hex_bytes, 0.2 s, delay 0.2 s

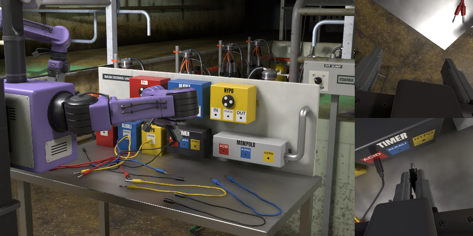R -1 493 1872, 39 82 41, 73 -1 -68, 11. L -484 328 1980, -14 99 1, -11 0 -99, 94. Base. Camera 610, 0 22 98, 100 0 0

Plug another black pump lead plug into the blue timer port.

8567F68668167FC7C3FFF800800800800800800000800800800
